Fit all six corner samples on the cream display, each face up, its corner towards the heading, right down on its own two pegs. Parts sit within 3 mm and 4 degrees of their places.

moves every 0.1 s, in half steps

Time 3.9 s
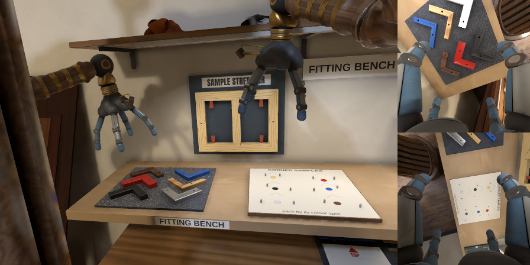C514 R556533444491599508590504543195t500390679i609500679m500609679r391500679e586493340 L429566495517599502511500401195t500610679i610500679m500390679r390500679e346514418

R498498498 L498498498
R496500499500498500500t500506500i494500500m500494500r506500500 L496498497
R494502497500496500500t500512500i489500500m500489500r511500500e511484505 L491498495500502500500
R483508496500488500500t500511500i489500500m500489500r511500500e521470507 L477494491500506502500
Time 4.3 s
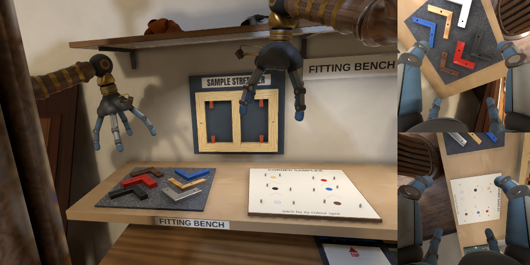C514 R556534444491599508589504545181t500400679i601500679m500601679r399500679e587491340 L427565494517599501510500400195t500610679i610500679m500390679r390500679e345514418

R469514496500476498500t500508500i489500500m500489500r511500500e518472514 L456488486500510502500
R451524496500462498500t500505500i489500500m500489500r511500500e507486521 L435480478500516502500
R435532496500448498500t500505500i489500500m500489500r511500500e498494531 L415474469499522504500
R425540498498440498500t500506500i489500500m500489500r511500500e497494539 L408470459499526506500
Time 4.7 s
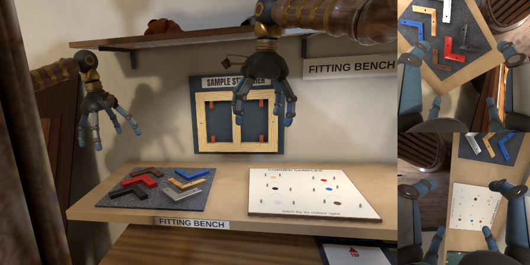C514 R544540443491599504570503572160t500408679i587500679m500587679r413500679e589488343 L412561489514599500496500400195t500610679i610500679m500390679r390500679e337514413

R421542498498436498500t500507500i489500500m500489500r511500500e494494545 L407466451499526508500e419464480
R421544496500436498500t500508500i489500500m500489500r511500500e492494547 L410462445499526508500e407448484
R421544496502436498500t500508500i489500500m500489500r511500500 L414458441499528506500e418454474
R423544496502436498500t500509500i489500500m500489500r511500500 L423456437499528506500e433464466
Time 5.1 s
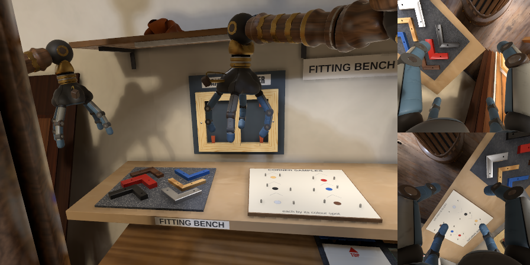C514 R527551443492600499527503596136t500418679i574500679m500574679r426500679e588486353 L393552477509600499475501403195t500610679i610500679m500390679r390500679e318506405

R423542496499436496500t500509500i489500500m500489500r511500500 L431454432499528508500
R423542496500436498500t500509500i488500500m500488500r512500500 L436450428499528508500
R423544496502436498500t500509500i488500500m500488500r512500500 L442446427499528506500
R423544496504436498500t500510500i488500500m500488500r512500500 L450446426499528506500
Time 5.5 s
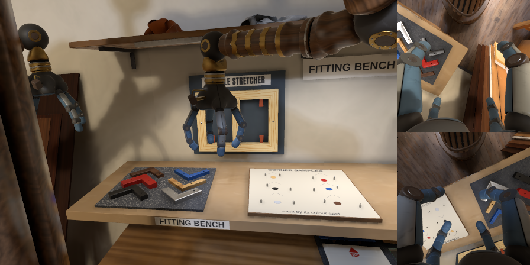C514 R510561442496600497477502597111t500429679i560500679m500560679r440500679e583485366 L380542461504600499455501410195t500610679i610500679m500390679r390500679e305498394

R423544494502436498500t500511500i487500500m500487500r513500500e464510553 L458446425501526506500
R423544494502436500500t500512500i494500500m500494500r506500500e462508553 L467450434501522506500e453450476
R423544494504436499500t500513500i494500500m500494500r506500500 L479460446501518504500e449436494
R423544496504436499500t500513500i496500500m500496500r504500500 L487472463498512502500e459440507
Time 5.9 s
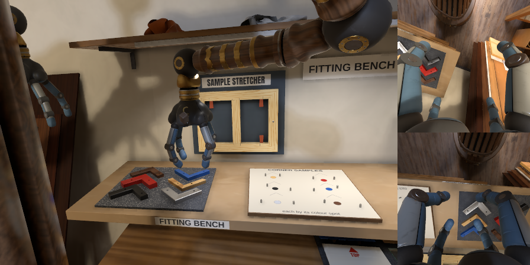C514 R492571441499600497433502574085t500445679i550500679m500550679r450500679e576486378 L373532449500600501442501419195t500610679i610500679m500390679r390500679e294487386

R425544496504436499500t500503499i493500498m500493498r507500498 L495484478498506502500e473456512
R427542497504436499500t500510496i482500494m500482494r518500494 L501492490e487474512
R431540495504440501500t500504499i497500499m500497499r503500499
R441534494502450502500t500510498i492500498m500492498r508500498
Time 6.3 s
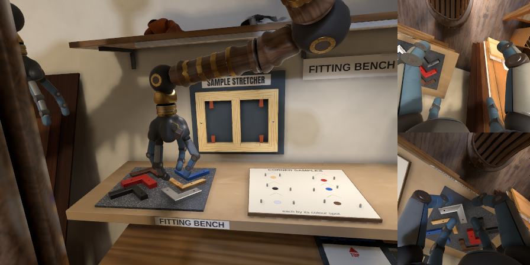C514 R476581441500600499407501536066t500454677i540500676m500540676r460500676e566485391 L372531447499600500441500419195t500610679i610500679m500390679r390500679e290481387

R453526494502460502500t500498502i509500503m500509503r491500503
R469516494502474502500
R485508496502486502500
Ri504500501r496500501
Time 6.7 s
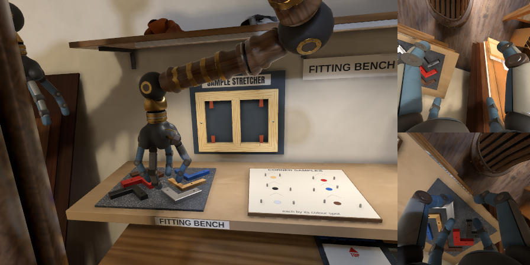C514 R470584441500600500402500518074t500452679i547500679m500547679r453500679e560485396 L372531447500600500441500419195t500610679i610500679m500390679r390500679e290481388

hold
R500498498m500501500
hold
hold
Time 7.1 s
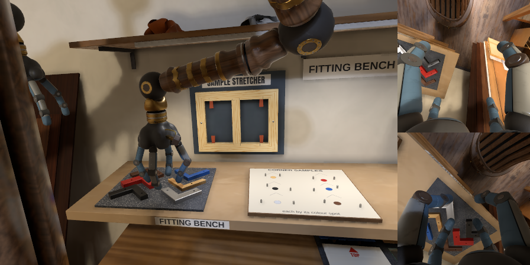C514 R470584441500600500402500519076t500452679i548500679m500548679r452500679e560485396 L372531447500600500441500419195t500610679i610500679m500390679r390500679e290481388

hold
R501498496 L501498496500502500500
R503498494 L501496494
L503496494500500500500
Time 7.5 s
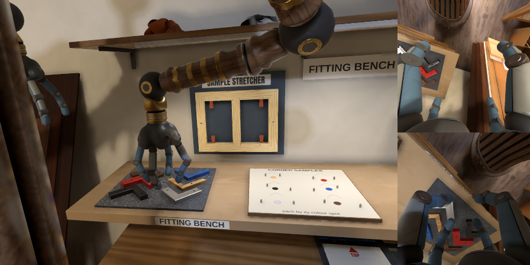C514 R470584440500600500402500519076t500452679i548500679m500548679r452500679e561486396 L372531447500600500440500420195t500610679i610500679m500390679r390500679e290481387

hold
R502498498
hold
B501500500
B507503500
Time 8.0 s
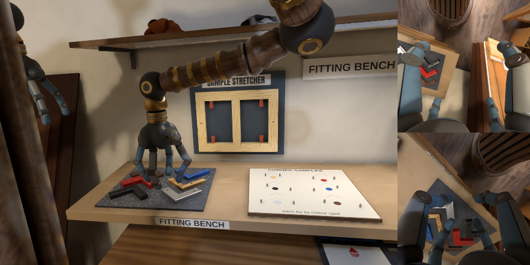C514 R470584441500600500402500519076t500452679i548500679m500548679r452500679e561485396 L373531447500600500440500420195t500610679i610500679m500390679r390500679e290481388

B517507500
B528511500
B536513501
B540515501
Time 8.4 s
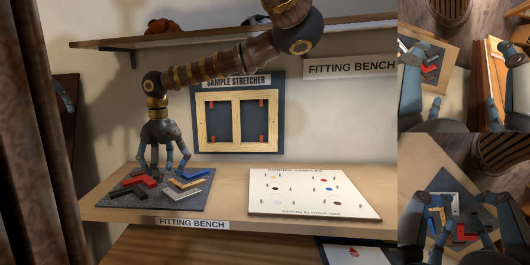C514 R470584454500600500402500519076t500452679i548500679m500548679r452500679e560485408 L372531460500600500441500420195t500610679i610500679m500390679r390500679e289481400

B540515501
B536514500
B528511500
B518507500
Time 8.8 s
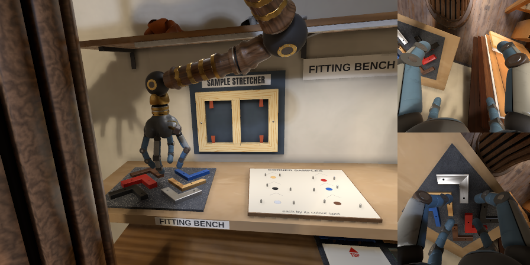C514 R468584471500600500402500519076t500452679i548500679m500548679r452500679e559485425 L371531477500600499441499420195t500610679i610500679m500390679r390500679e288481416

hold
hold
hold
hold
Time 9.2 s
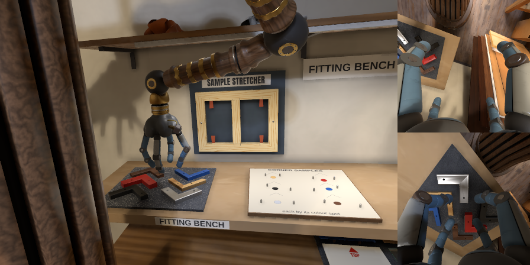C514 R469583470500600500402500519076t500452679i548500679m500548679r452500679e559485426 L371530475500600500441500420195t500610679i610500679m500390679r390500679e288481417

hold
hold
L500500502
hold
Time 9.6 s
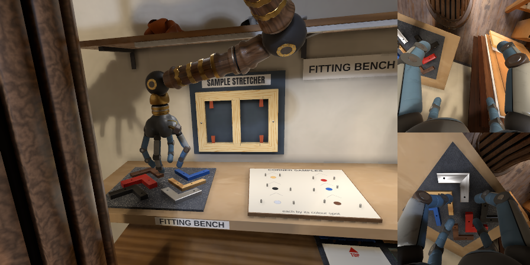C514 R468584471500600500402500519076t500452679i548500679m500548679r452500679e559485427 L371531478500600499441499420195t500610679i610500679m500390679r390500679e288481418

hold
hold
R501502496
R502510498
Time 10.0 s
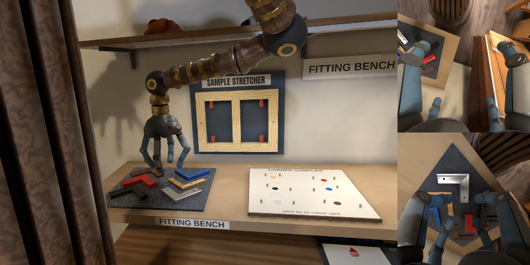C514 R469584471500600500402500519076t500452679i548500679m500548679r452500679e559486427 L371530477500600500441500420195t500610679i610500679m500390679r390500679e288481417

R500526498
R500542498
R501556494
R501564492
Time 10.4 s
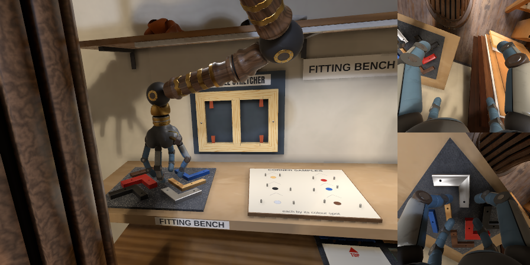C514 R468595470500600500402500519076t500452679i548500679m500548679r452500679e556489425 L371531477500600500441500420195t500610679i610500679m500390679r390500679e288481418

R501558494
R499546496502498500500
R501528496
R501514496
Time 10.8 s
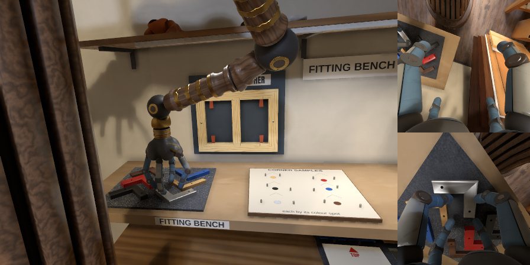C514 R468604470500600500402500518076t500452679i548500679m500548679r452500679e553494424 L371531477500600500441500420195t500610679i610500679m500390679r390500679e288481417

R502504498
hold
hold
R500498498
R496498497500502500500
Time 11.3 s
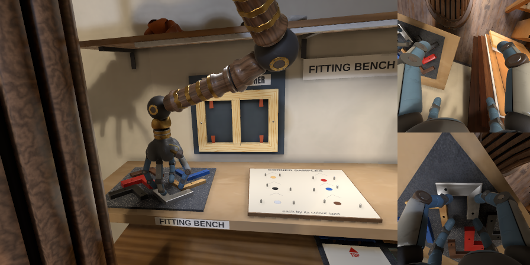C514 R468604470500600500402500518076t500452679i548500679m500548679r452500679e553494424 L371531477500600500441500420195t500610679i610500679m500390679r390500679e288481418

R485498496500504500500e487502510
R477500497500506500500e481504510
R475500497500506500500
R475498495500506500500
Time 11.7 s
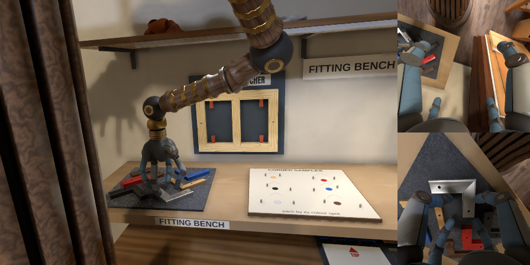C514 R464604470500600500402500522076t500452679i548500679m500548679r452500679e550495425 L371531477500600500441500420195t500610679i610500679m500390679r390500679e288481417

R483498496
R494498497
R500498498
hold
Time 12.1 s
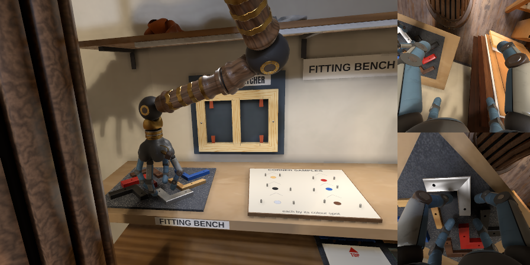C514 R461604470500600500403500523076t500452679i548500679m500548679r452500679e548496425 L371531477500600500441500420195t500610679i610500679m500390679r390500679e288481418

hold
hold
R499506496500496502500t500505500i495500500m500495500r505500500
R497514494500492502500
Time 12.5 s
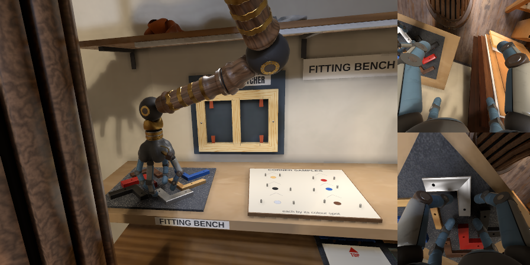C514 R461605470500600500402500521071t500455679i546500679m500546679r454500679e548496425 L371531477500600500441500420195t500610679i610500679m500390679r390500679e288481418

R497518494500494500500t500505500i495500500r505500500
R499518496500496500500t500505500i495500500m500495500r505500500
R501514496t500505500i495500500m500495500r505500500
R504510498t500505500i495500500m500495500r505500500
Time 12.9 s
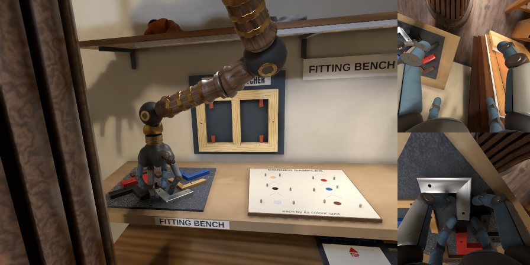C514 R461609469500600500402500518059t500461679i540500679m500540679r460500679e546498425 L371531477500600500441500420195t500610679i610500679m500390679r390500679e288481418

R502506498t500505500i495500500m500495500r505500500
Rt500505500i495500500m500495500r505500500
Rt500505500i495500500m500495500r505500500
R502500498t500501499i498500499m500499499r502500499
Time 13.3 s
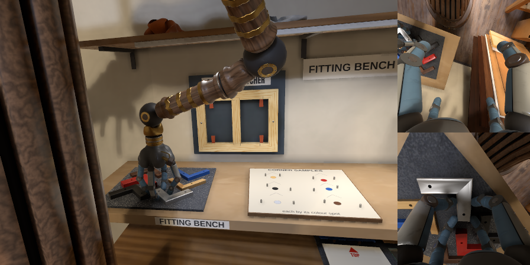C514 R461610469500600500402500519051t500465679i536501680m500536679r464500680e546498425 L371531477500600500441500420195t500610679i610500679m500390679r390500679e288481418

Rt500503498i494499497m500495497r506500497
Rt500506497i490499496m499490496r510500496
Rt500508497i488499495m499488496r511501496
Ri488498495m499490496r510502496
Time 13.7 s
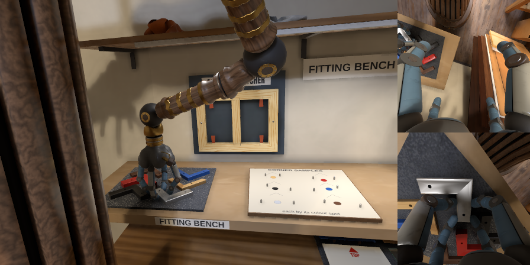C514 R461610469500600500402500519047t500466678i534502678m501533678r467498678e546498425 L371531477500600500441500420195t500610679i610500679m500390679r390500679e288481418

hold
Ri490496496m498491497r509503496
Rm497492497
R501490496
R501482496
R506474497500504500500i490495496m496492497r509504497
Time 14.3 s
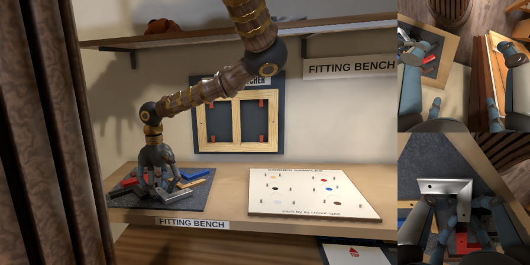C514 R461608469500600500402500518047t500466678i534502678m502533678r467498678e547497425 L371531477500600500441500420195t500610679i610500679m500390679r390500679e288481418

R512466496500508500500
R525462491500520500500
R543464486500534500500e541496473
R562470482500550500500i490494496r509505496e550504451
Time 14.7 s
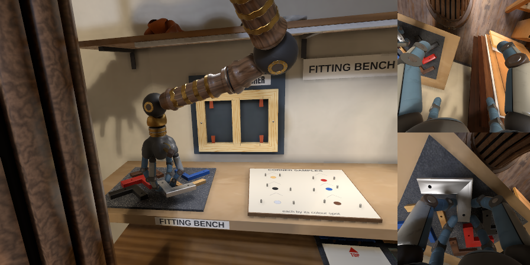C514 R466600468500600500406499534047t500466678i534502678m502533678r467499678e554496421 L371531477500600500441500420195t500610679i610500679m500390679r390500679e288481418

R578480478500562500500e554512431
R587490475500570500500
R591496474498572498500
R592500476498574498500i490493496m495492497
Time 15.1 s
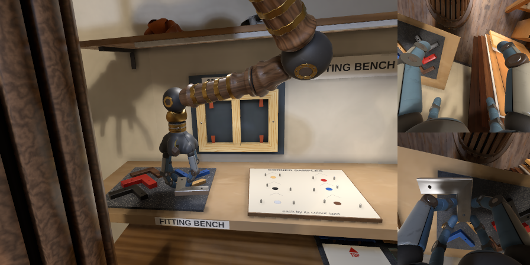C514 R485598463499600500435499576047t500466678i534501678m502533678r467499678e565500402 L371530477500600500441500420195t500610679i610500679m500390679r390500679e288481417

R589500474500574498500
R591500474500574498500
R591500474500574500500
R592500476500572500500e513512414
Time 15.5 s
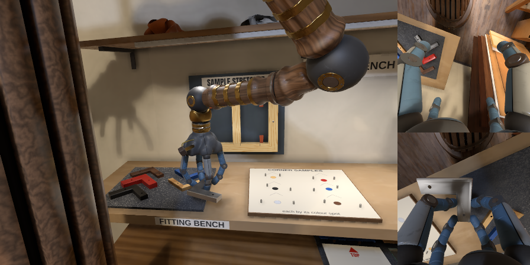C514 R505598458500600501487499599047t500466678i534501678m502533678r467499678e571505380 L371531477500600500441500420195t500610679i610500679m500390679r390500679e288481417

R591500474500572498500e506512421
R591498474498574498500i490493496m494492497r509506496e498514422
R591498474498574500500
R592500476500572500500
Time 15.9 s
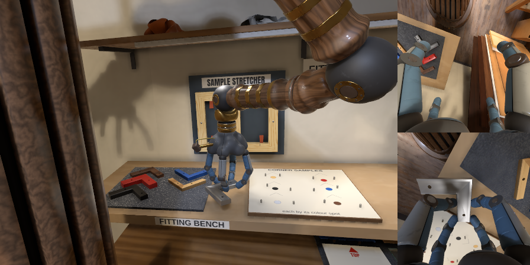C514 R525598453499600500542500591047t500466678i534501678m502533678r467499678e571508361 L371530477500600500441500420195t500610679i610500679m500390679r390500679e288481417

R591500474500572498500
R591500474500574498500
R589502474500574498500
R589506474500574498500m493492497
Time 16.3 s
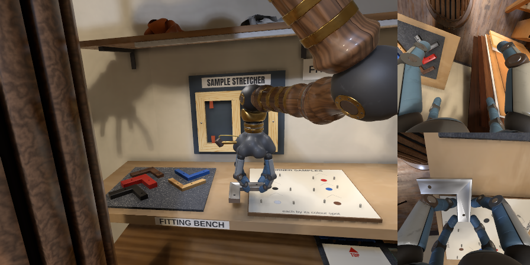C514 R545598448500600500584500554047t500466678i534501678m502533678r467499678e565512346 L371530477500600500441500420195t500610679i610500679m500390679r390500679e288481417

R589508474500572500500
R588510477500570500500e471518476
R582510477500564498500
R564510482500552498500
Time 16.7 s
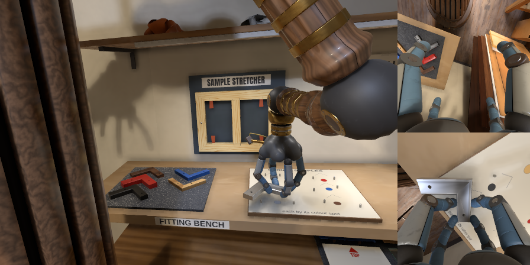C514 R564600443499600500600501503047t500466678i534501678m501533678r467499678e558516340 L371531477500600500441500420195t500610679i610500679m500390679r390500679e288481418

R549508486500540498500
R527506490500524498500
R513502494500510498500
R504500498t501507497m492492497r509507496
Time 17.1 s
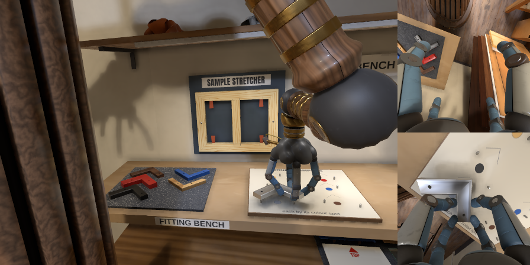C514 R571602441500600500598500482047t500466678i534501678m501533678r467499678e555518339 L371530477500600500441500420195t500610679i610500679m500390679r390500679e288481418

R500500498500500500500
hold
R500498498
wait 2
R498498500
hold
